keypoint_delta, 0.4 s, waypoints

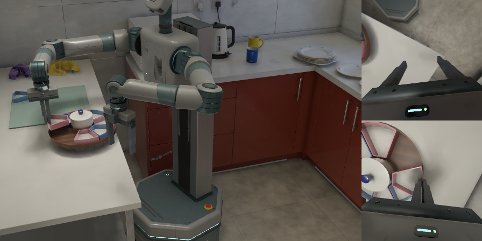R -620 978 1799, 0 100 1, -95 0 -32, 4. L -236 925 1492, 0 100 0, 79 0 -61, 104. Base. Camera 1104, 0 48 88, 100 0 0

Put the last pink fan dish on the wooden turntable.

R502505495498499499507499501 L500500501 B500500500
